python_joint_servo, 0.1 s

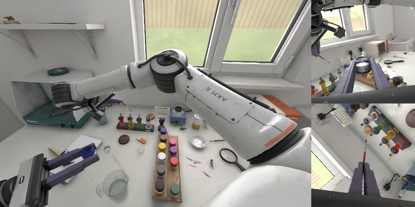R joints 104 3 -115 67 -117 99 -110, 649 -179 272, 47 -68 -56, 35 73 -59, 5. L joints 34 41 -45 102 -45 49 -80, 430 -11 252, 0 -100 0, -100 0 0, 36. Torso joints 335. Base. Head -35 34. Camera 143 -50 583, 68 -47 -56, -57 -82 0
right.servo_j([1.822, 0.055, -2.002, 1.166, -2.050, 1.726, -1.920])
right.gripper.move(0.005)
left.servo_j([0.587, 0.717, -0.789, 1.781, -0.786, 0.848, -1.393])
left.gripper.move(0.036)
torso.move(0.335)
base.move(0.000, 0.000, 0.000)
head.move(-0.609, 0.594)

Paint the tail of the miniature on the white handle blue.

right.servo_j([1.922, 0.213, -1.898, 1.468, -1.982, 1.680, -1.940])
right.gripper.move(0.000)
left.servo_j([0.587, 0.717, -0.789, 1.782, -0.787, 0.847, -1.392])
left.gripper.move(0.000)
